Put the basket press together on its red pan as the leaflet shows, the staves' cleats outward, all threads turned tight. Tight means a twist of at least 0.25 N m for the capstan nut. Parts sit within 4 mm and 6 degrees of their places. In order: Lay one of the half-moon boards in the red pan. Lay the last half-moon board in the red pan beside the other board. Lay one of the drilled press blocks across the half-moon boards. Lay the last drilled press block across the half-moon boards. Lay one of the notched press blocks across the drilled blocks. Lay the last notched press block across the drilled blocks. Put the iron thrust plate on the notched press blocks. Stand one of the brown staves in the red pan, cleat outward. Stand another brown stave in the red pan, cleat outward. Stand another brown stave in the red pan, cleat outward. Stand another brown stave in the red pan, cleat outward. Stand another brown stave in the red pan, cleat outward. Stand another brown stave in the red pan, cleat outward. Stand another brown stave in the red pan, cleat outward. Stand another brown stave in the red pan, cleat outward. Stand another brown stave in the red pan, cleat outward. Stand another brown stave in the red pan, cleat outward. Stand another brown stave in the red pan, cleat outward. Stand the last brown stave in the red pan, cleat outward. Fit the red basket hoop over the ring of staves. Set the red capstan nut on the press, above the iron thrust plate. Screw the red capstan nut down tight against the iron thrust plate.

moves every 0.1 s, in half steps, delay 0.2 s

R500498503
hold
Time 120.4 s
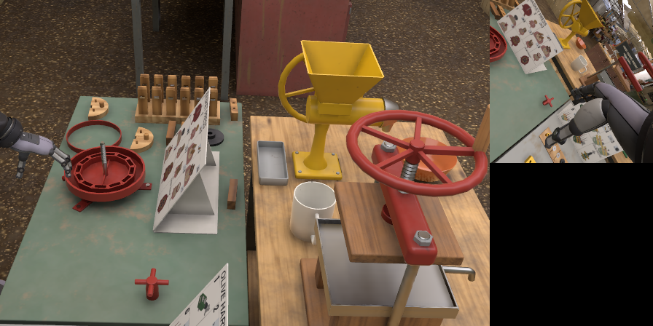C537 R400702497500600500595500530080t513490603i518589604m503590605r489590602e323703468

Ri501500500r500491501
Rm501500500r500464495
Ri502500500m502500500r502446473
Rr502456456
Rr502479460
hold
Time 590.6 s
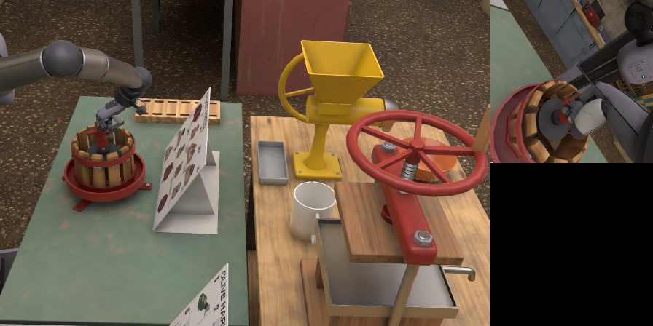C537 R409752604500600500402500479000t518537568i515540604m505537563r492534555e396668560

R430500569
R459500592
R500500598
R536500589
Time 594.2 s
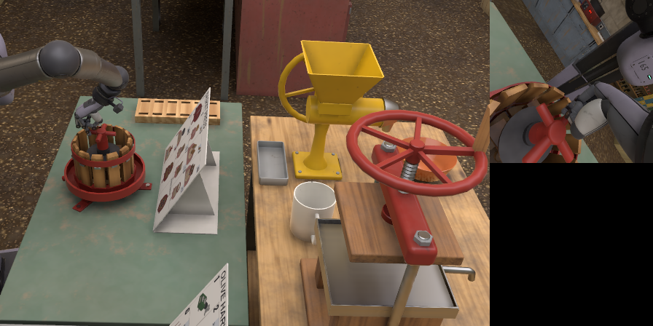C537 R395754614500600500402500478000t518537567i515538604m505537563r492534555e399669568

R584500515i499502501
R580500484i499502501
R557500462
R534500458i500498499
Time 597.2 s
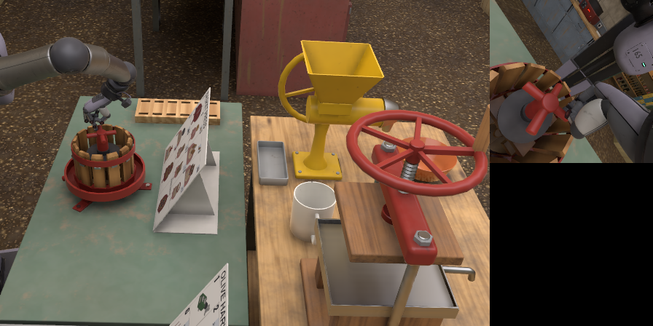C537 R401756621500600499402500479000t518537567i514542605m505537563r492534555e401671573

R528500498
R526500495i499502500
R526500493i499502500
R523500490i499502500
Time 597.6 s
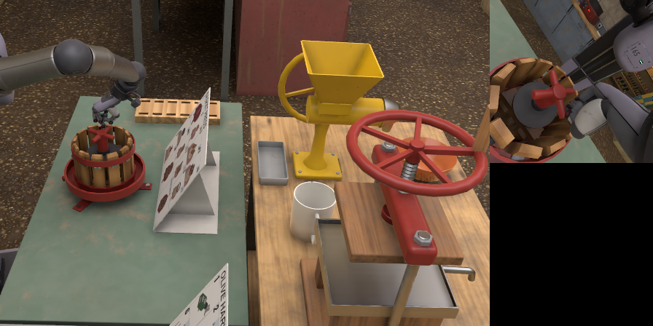C537 R407756621500600500402500479000t518537567i514543605m505537563r492534555e401673574

R522500485i499501499
R521500481i500499499
Ri500499499
Ri500498499
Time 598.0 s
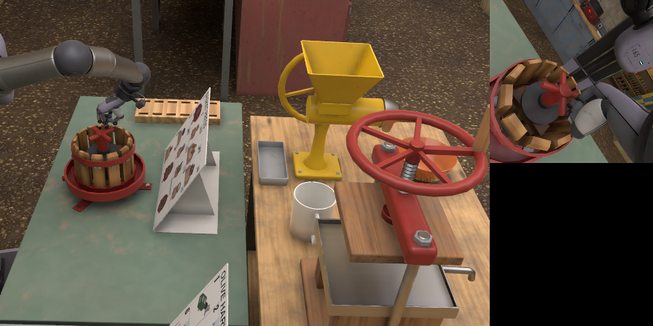C537 R410756620500600500402500479000t518537567i513547606m505537563r492534555e402674574

Ri500495498
R506502489i501494498
Ri501493498
Ri501493497
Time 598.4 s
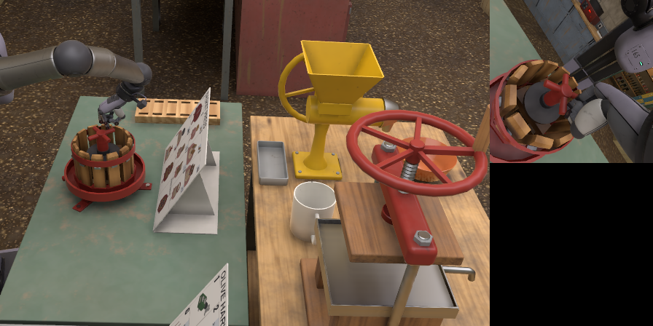C537 R410756620500600500402500479000t518537567i513548606m505537563r492534555e402674573

Ri501492497
Ri501494498
R500502494i501493497
R490500501i501493497
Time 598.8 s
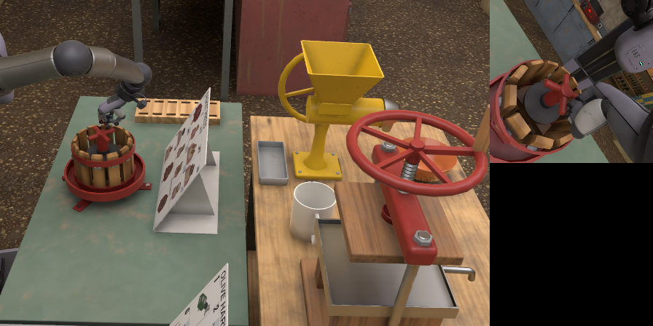C537 R410756620500600500402500479000t518537567i513547606m505537563r492534555e402674573

R484486506i501493497
R487460506i501493497
R490432507i501495498
R493412504i500498498
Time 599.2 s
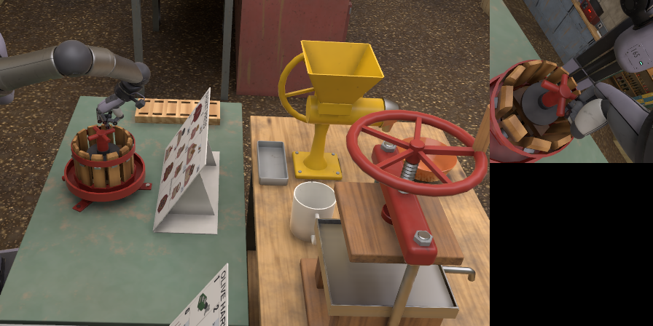C537 R409754620500600500402500479000t518537567i515539604m505537563r492534555e401672573

R494422503
R496448501
Ri500501500
hold
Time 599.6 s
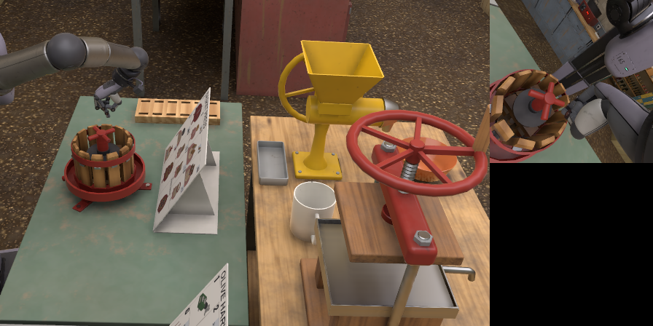C537 R408742620500600500402500479000t518537568i515537603m505537563r492534555e398666571

hold
hold
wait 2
R473478500
R448458499
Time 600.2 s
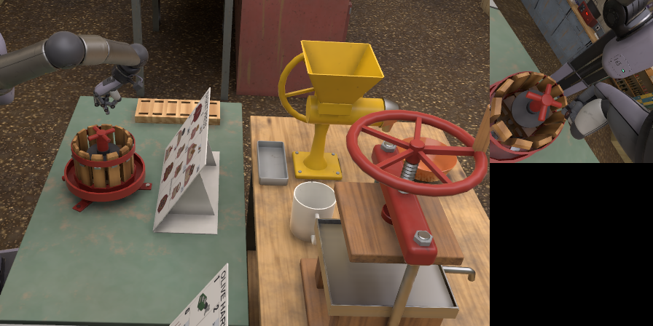C537 R408741620500600500402500479000t518537568i515537603m505537563r492534555e398666571

R428442498
R427444497
R446460498
hold
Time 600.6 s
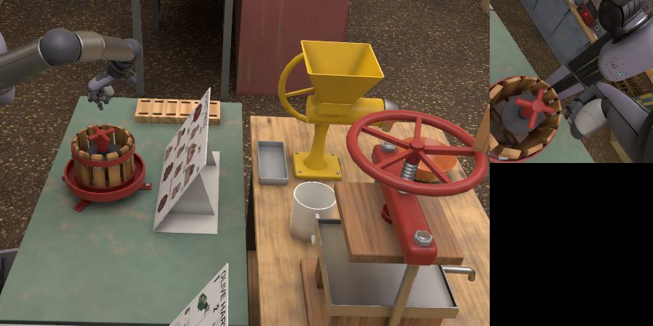C537 R401735620500600500402500479000t518537568i515537603m505537563r492534555e394661567

R490492501
hold
hold
hold
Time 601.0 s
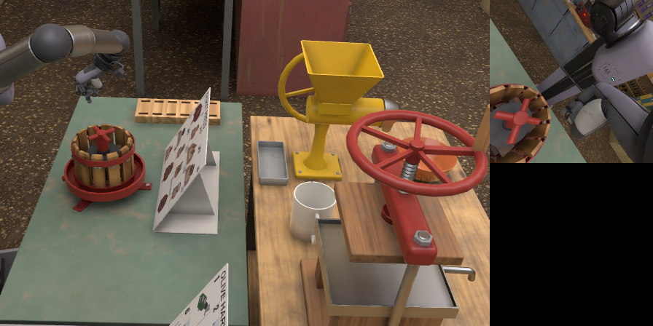C537 R396731620500600500402500479000t518537568i515537603m505537563r492534555e392659565

hold
Rt500501502i499503501
Rt499500513i499516504m500501509r500499504
Rt497486532i498531505m499512529r499501521
Rt495462535i501540502m498531539r498523542
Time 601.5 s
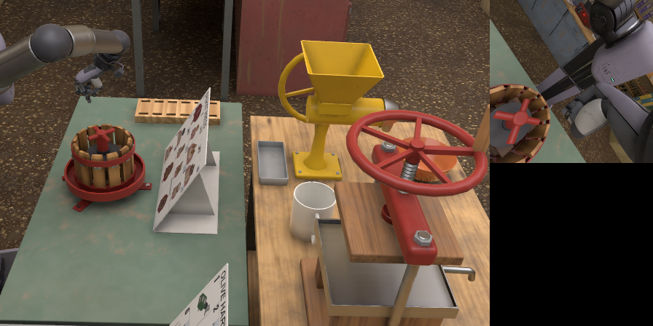C537 R396731620500600500402500479000t518537570i514540605m505536565r492533556e392659565

Rt496456523i503538498m499549532r498546542
Rt498465506i502525496m500537515r499554525
Rt499482498i503514497m500523502r500534506
Rm500511499r500516498
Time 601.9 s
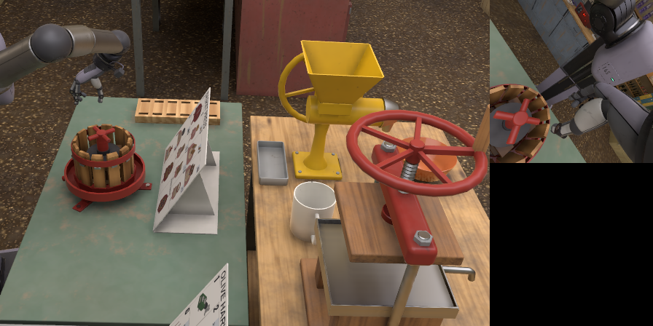C537 R396731620500600500402500479072t513497605i516583606m503579606r490572604e392659565

Rt500497499r500507499
hold
hold
hold
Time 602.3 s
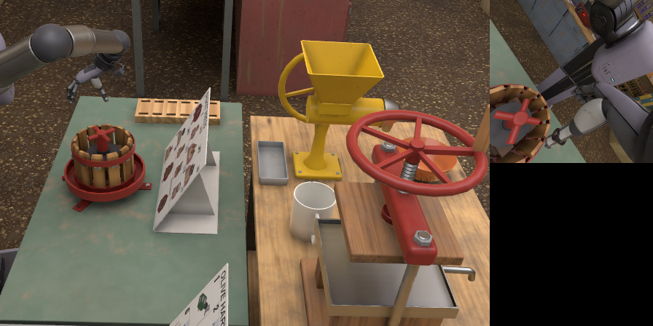C537 R396731620500600500402500479080t513490603i518589604m503589605r490590602e392659565

hold
hold
hold
hold
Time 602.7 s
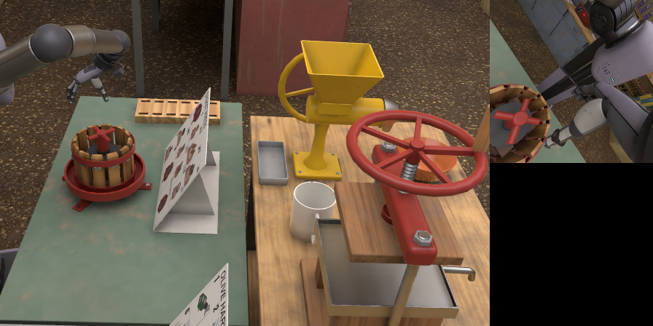C537 R396731620500600500402500479080t513489603i518589604m503589605r490590603e392659565

hold
hold
hold
hold
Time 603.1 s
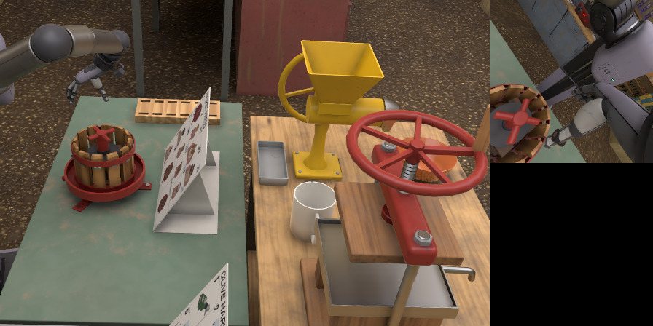C537 R396731620500600500402500479080t513489603i518589604m503589605r490590603e392659565

done
